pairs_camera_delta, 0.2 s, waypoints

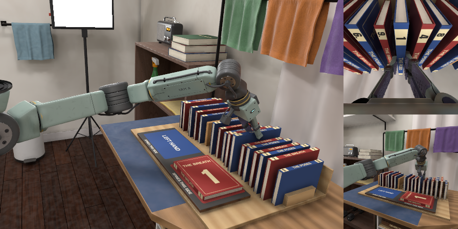R 277 58 939, 47 69 54, -43 -36 83, 15. Base. Camera 526, 5 -93 -36

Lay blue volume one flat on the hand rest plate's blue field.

position x=+0 y=-14 z=-6 rotation rx=+0.1 ry=+0.1 rz=+0.0 grip=-8 | base forward=+0 left=+0 turn_left=+0.0
